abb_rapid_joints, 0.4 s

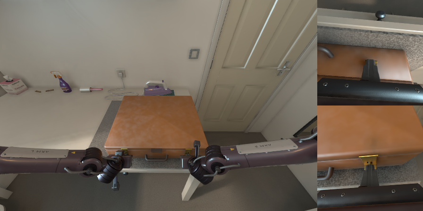R joints 86 47 -126 123 -32 -58 -37, 447 -156 81, 64 0 -77, 0 -100 0, 0. L joints 84 55 -127 124 -23 -56 -51, 450 180 82, 64 -1 -77, 1 100 0, 0. Torso joints 765. Base. Head 0 40. Camera 135 0 706, 76 0 -65, 0 -100 0
T_ROB_R: MoveAbsJ [85.7,46.9,-126.4,122.7,-31.9,-58.3,-37.0], vmax, fine, tool0;
T_ROB_R: g_MoveTo 0.0;
T_ROB_L: MoveAbsJ [84.3,54.6,-126.5,123.7,-22.7,-56.2,-50.6], vmax, fine, tool0;
T_ROB_L: g_MoveTo 0.0;
Set_torso [765.1];
Set_base [0.0,0.0,0.0];
Set_head [0.1,40.3];

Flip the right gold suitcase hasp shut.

T_ROB_R: MoveAbsJ [85.5,47.4,-124.5,123.6,-35.1,-58.4,-35.4], vmax, fine, tool0;
T_ROB_L: MoveAbsJ [84.2,55.3,-124.9,124.8,-25.7,-56.8,-48.6], vmax, fine, tool0;
T_ROB_L: g_MoveTo 2.8;
Set_base [0.2,0.0,0.0];
